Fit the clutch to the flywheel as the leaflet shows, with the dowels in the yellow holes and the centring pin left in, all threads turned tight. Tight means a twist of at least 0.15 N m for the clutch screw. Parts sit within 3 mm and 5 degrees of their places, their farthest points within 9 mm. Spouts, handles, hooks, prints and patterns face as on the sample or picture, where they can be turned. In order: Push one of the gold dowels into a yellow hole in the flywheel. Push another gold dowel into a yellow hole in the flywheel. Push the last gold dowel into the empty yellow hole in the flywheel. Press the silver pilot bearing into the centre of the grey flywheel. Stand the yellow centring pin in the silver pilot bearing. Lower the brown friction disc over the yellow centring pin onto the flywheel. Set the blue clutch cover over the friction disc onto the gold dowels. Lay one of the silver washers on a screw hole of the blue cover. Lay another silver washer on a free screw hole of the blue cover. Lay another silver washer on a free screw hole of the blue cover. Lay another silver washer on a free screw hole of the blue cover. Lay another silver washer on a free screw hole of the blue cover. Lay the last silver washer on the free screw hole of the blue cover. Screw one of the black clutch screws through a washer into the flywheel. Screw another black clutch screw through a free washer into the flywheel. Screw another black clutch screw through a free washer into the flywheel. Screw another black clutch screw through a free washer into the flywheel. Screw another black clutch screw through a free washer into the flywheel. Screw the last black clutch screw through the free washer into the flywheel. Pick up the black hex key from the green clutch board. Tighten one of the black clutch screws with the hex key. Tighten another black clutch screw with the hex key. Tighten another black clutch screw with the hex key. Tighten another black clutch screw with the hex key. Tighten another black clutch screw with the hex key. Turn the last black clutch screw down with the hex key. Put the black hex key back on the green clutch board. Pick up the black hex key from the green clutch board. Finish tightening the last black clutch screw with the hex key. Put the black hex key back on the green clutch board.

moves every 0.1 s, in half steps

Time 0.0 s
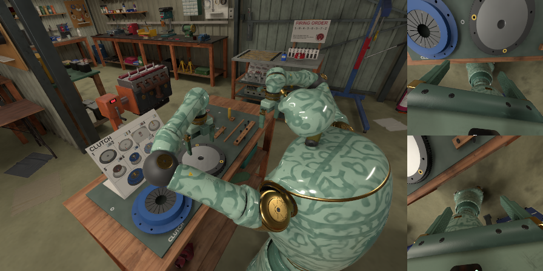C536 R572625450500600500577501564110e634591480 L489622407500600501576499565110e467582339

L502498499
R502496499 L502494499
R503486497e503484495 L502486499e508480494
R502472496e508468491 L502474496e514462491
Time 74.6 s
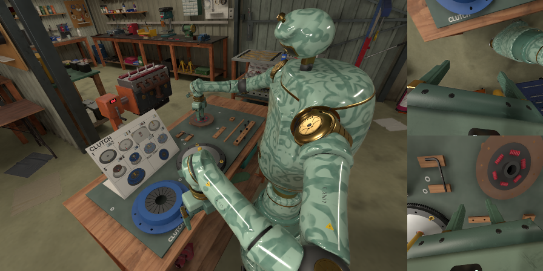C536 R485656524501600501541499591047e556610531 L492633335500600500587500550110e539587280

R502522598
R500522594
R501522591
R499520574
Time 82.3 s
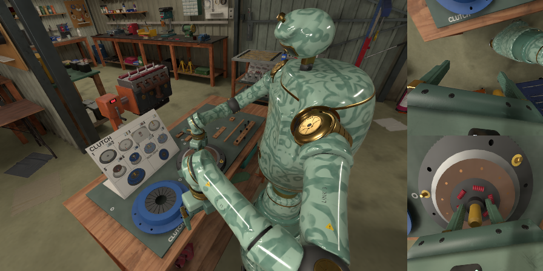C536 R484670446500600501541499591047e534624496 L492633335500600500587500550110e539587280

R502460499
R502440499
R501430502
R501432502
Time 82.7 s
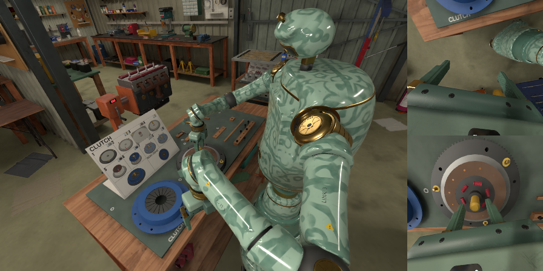C536 R484657446500600501542499591047e530617499 L492633335500600500587500550110e539587280

R500444500
R502460499e487476503
R502476499
hold
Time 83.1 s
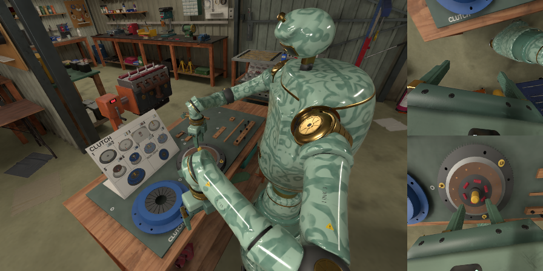C536 R484649446500600501542499591047e527611500 L492633335500600500587500550110e539587280

hold
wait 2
B500502497
B502509488
B504518474
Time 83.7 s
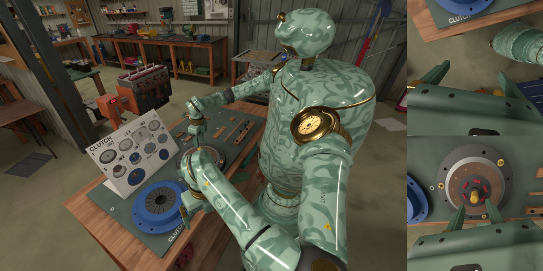C536 R484649446500600501543499590047e528611500 L490633336500600500587500548110e536587279

B507527461
B509535450
B511541441
B512545434
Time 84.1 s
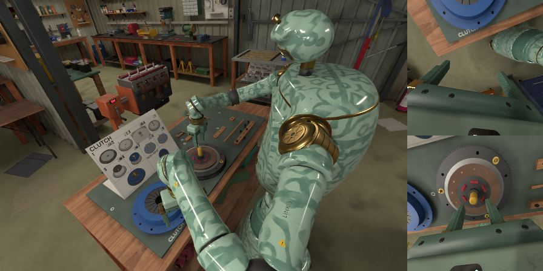C536 R484649447500600501556499583047e535611494 L474633337500600500594500535110e511587275

B514549429
B514550427
B514550428
B513547431
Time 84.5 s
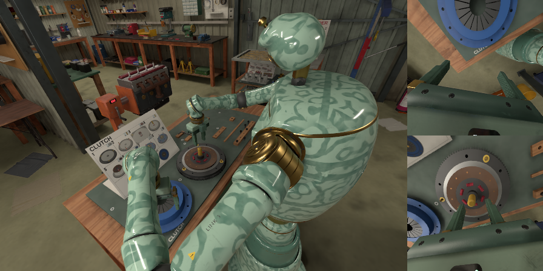C536 R485649450500600501573499568047e545611484 L451633344500600500599500513110e473587276

B512543437
B510538444
B508532455
B506523467
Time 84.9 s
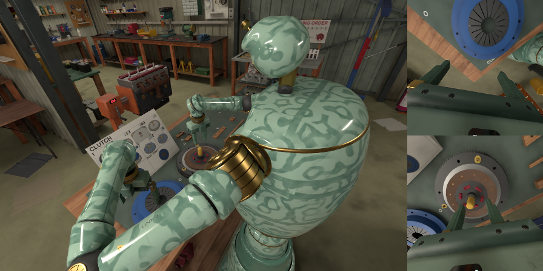C536 R486649451501600501583499556047e551611475 L435633352500600500600500498110e445587282

B503514480
B501506492
hold
hold
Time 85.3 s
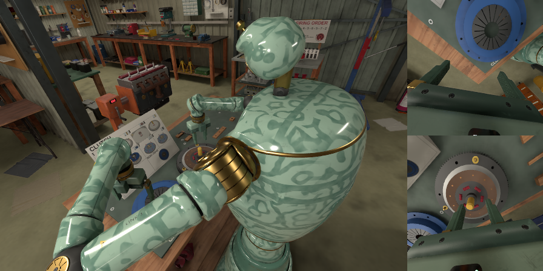C536 R486649452501600501586499552047e552611472 L431633355500600500600500492110e438587284

hold
hold
R499500493501494502500 L497508500504506499500
R496500485504484502500 L493518501509512498500
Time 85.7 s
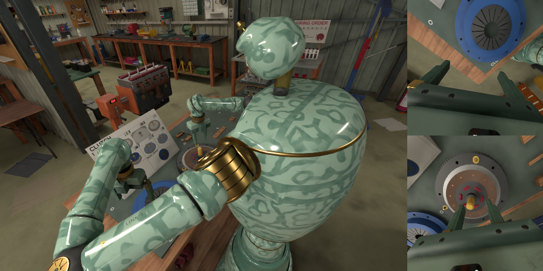C536 R486649451500600501585499553047e552611472 L430634356500600502600500491110e439587283

R491502476505476503500 L486530502514520498500
R487502469508470506540 L480538501517528499500
R487502466508466506540 L479544502519530497500
R487502466506464508540e491524476 L480544504519530495500
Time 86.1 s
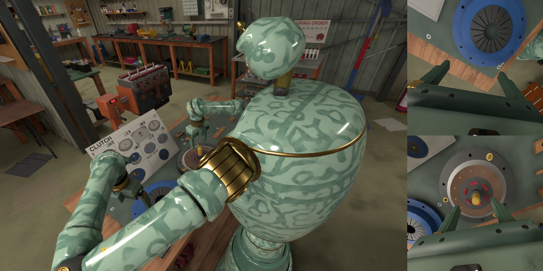C536 R483650445496600506571499571085e549613469 L426642356504599513596500472110e442587279

R489504468506464508525 L480544501520530493500
R487504466505466509500 L481546503520530493500
R486502465505466509500 L480546501518530493500
R488502463505464509500 L482546500516530491500
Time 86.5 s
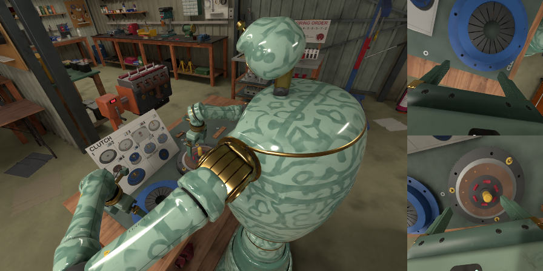C536 R480651437488599508549499587110e548618464 L422653357514596525587500451110e443589277

R488504463505466509500 L482548500518530490500
R486502465503466510500e500528472 L483548501517530489500
R486504465503466510500 L484548500515528490500
R488506463502466512500 L484544500512526490500
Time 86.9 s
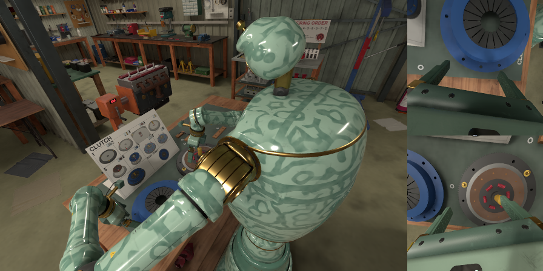C536 R477652429479598506524499597110e547624458 L417663357528590532574501433110e443598282

R488514463501466510500 L489532499509520492500
R486522462501464510500 L494520500506514495500
R488524461501464510500 L497510500
R489524462499466511500
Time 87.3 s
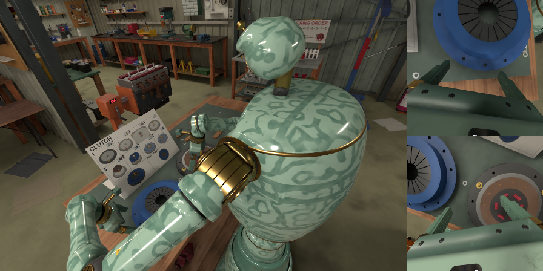C536 R474656421471596500497499600110e549629453 L415669357536587533566501425110e443604286

R488526463499466511500
R489526462498466510500
R488524461498464510500
R488526461496464511500
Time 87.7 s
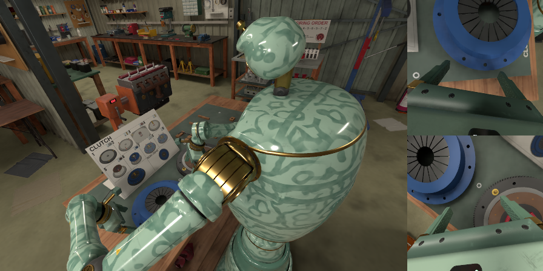C536 R471662413466593490470499595110e551632449 L415669357536587533566501425110e443604286

R489524459496466511500
R491524461495466510500
R490524464495466510500
R490522467494470508500
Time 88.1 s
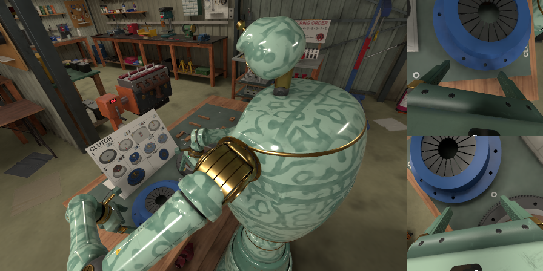C536 R468668404463590477446499584110e551634447 L415669357536587533566501425110e443604286

R494516474495476507500
R497510481498484504500
R499504490498492501500
hold
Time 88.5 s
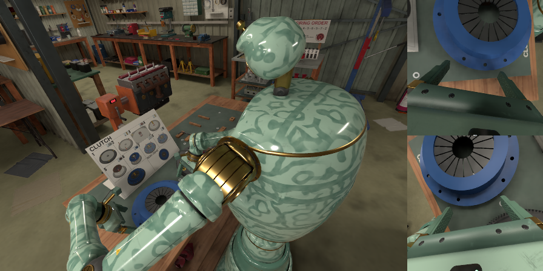C536 R467671400464589470436500577110e551635446 L415669357536587533566501425110e443604286

hold
R501500502
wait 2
R503500500
hold
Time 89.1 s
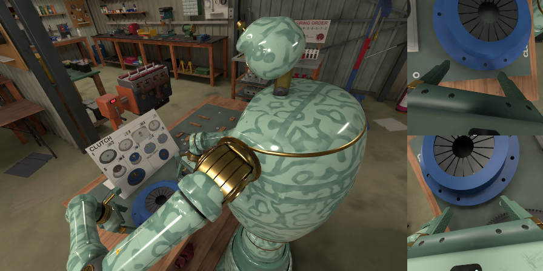C536 R468671400464588470435500576110e551635446 L415669357536587533566501425110e443604286

hold
hold
R500516500 L503516497
R500530500 L505534496500502500500
R502534499 L504536499
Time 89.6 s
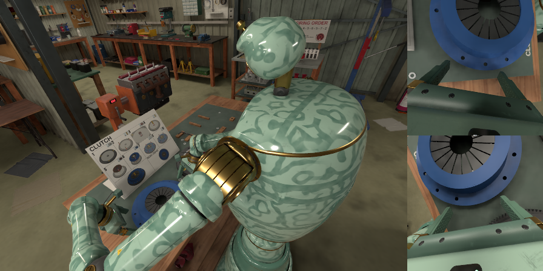C536 R468675400464588470435500576110e552636445 L416672356536587533566501425110e444606287

R502530499 L503530500
R500520500 L502522499
R500512500 L503514500
R495506494 L505504506
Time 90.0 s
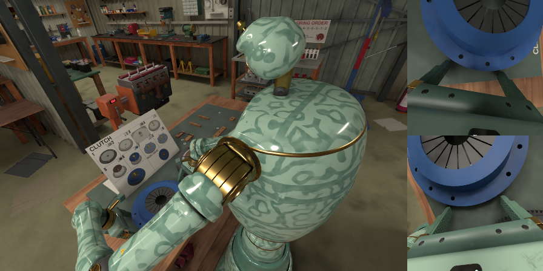C536 R468680400464588470435500576110e553637444 L416678356536587533565501424110e444609288

R491500489 L511502509
R491500489498500501500 L513500512502500499500
R492498491 L515498511503500497500
R491496489 L516498516
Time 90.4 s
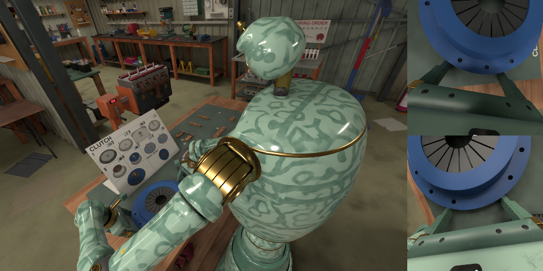C536 R466680398464588470435499576110e552637443 L418678358537587532565501424110e444609288

R490494488497500503500 L518496519505498496500
R488494486
L520496520
hold
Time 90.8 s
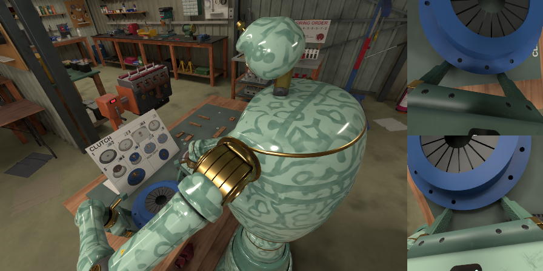C536 R466680398465589471435499576110e551637442 L418678358536588532565501424110e444609288

hold
R488490486494500505500 L520492520
R489482483 L519486523508500494500
R489470483 L519474523
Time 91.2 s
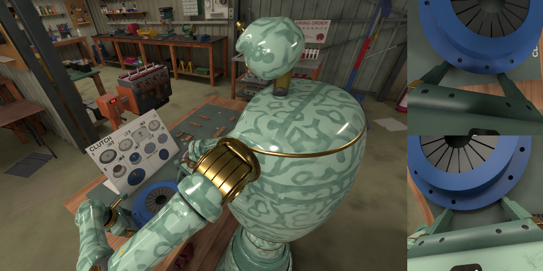C536 R466680398465589471435499576110e552637443 L418678358536588532565501424110e444609288

R489456483492500506500 L521462522
R494442484 L525448523
R504434489e501496507 L533444527
R520438499494502508500 L549448540508502494500
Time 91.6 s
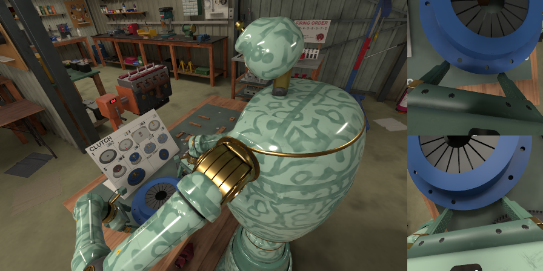C536 R467674399465589471435500576110e552635445 L419671359536588532565501424110e444605286

R536450512492504506500 L565454552508504494500
R546454521 L573456562508504494500
R549454527494504508500 L577458566508504494500
R549454530494504508500 L576458569508506494500
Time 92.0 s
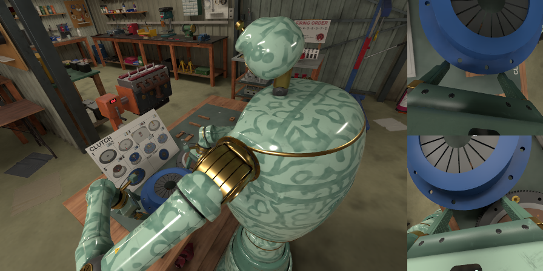C536 R479666407464589472438499578110e561635454 L430663368537588531563500422110e443604287

R547454534494504508500 L575458570506506492500
R544454536494504508500 L572456573506506492500
R541456539495504507500e550486534 L569456575506506492500
R538456542495506507500e548484533 L564456576506506492500
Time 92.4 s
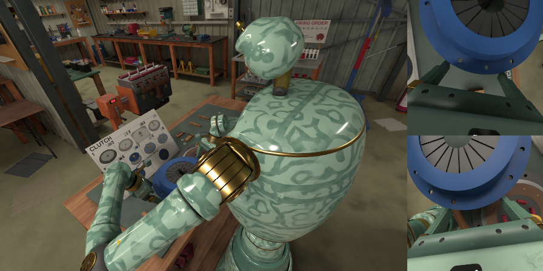C536 R490660416463589473440500580110e573631463 L440658378538588529561500421110e440607294

R535458544e551478533 L563458578506506492500
R531464550494504508500e554476530 L560466583508506494500
R530470551494506508500e557478525 L557472586508508494500
R527478553495506507500 L553478588
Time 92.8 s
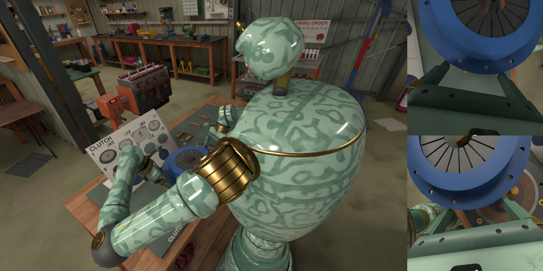C536 R501654431463589474443500582110e586626471 L450653395539588527558499418110e438612308

R522482557495506507500 L550480591508506494500
R518484558 L546482592508508494500
R515484558496506508500 L543482592
R511484556 L540484591508506494500
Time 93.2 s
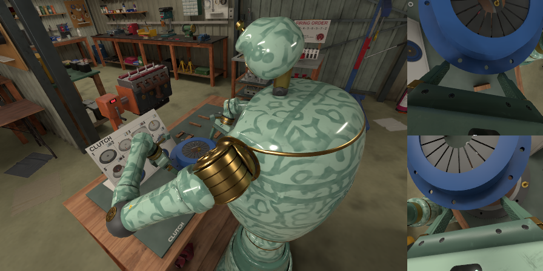C536 R508654447462589475446500584110e598619475 L455652413540588526555499416110e438615327

R505484553494504508500 L537482587508506491500
R499488543495504510500 L532486575508506491500
R495496528 L529494562
R491514511496502508500 L528514539
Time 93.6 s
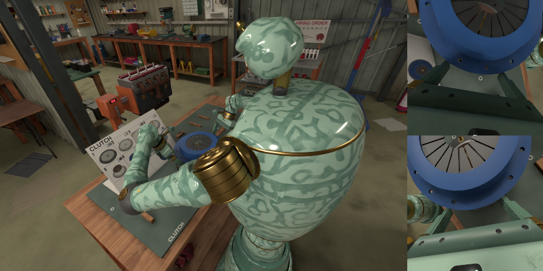C536 R511656460461589476448501586110e604615476 L457654427542587525552499415110e440615341

R488530495e502528480 L526530525508502494500
R486538486 L524540516
R484538484 L524538513e529534507
R483526483 L526528512e525528505
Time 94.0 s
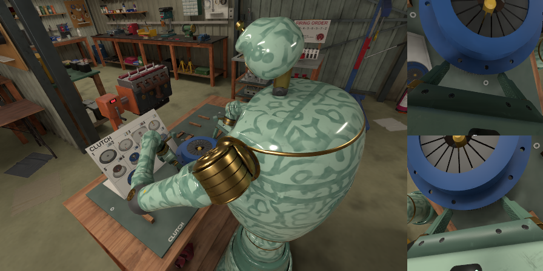C536 R512666461461589477449500586110e605621472 L457664429542587525552499414110e445621343

R485512482 L526512512
R485496482 L526496512
hold
hold
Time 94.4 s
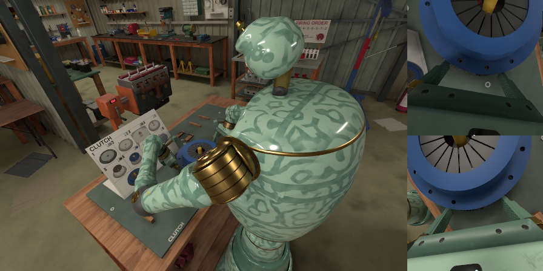C536 R512671461461589477449500586110e605622471 L457669429542587525552499414110e447622343

R481482484 L523486515
R481484484 L523492515
R483486483 L524492513
R483486483 L523490512
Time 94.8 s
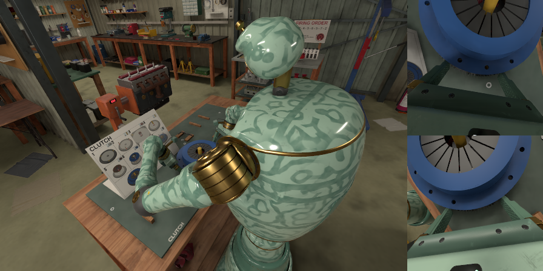C536 R512672462461589477449500586110e605623471 L457671429542587524552499414110e447623344

R483488483 L523490512
R483490483 L524492513
R483490483 L524490513
R483488483 L524488513
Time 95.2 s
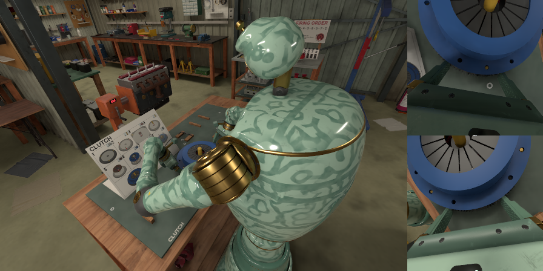C536 R512674461461589477449500586110e605623470 L457673429542588524552499414110e448624344

R483486483 L524486513
hold
hold
hold
R486482486 L520486512
